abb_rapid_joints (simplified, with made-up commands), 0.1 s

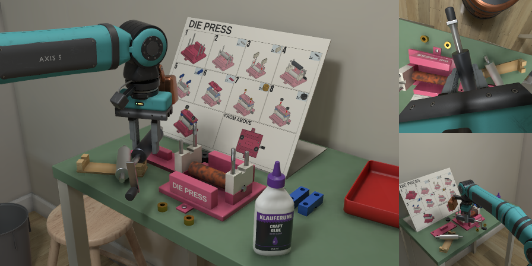R joints 28 -6 99 0 87 -40, 536 -249 121, 0 0 -100, -21 98 0, 33. Camera -274 -767 578, 82 40 -41, 43 -90 -1
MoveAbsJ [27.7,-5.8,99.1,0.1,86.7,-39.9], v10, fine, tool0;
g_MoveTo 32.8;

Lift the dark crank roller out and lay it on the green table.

MoveAbsJ [26.9,-6.7,106.3,0.1,80.4,-27.8], v300, fine, tool0;
g_MoveTo 24.6;
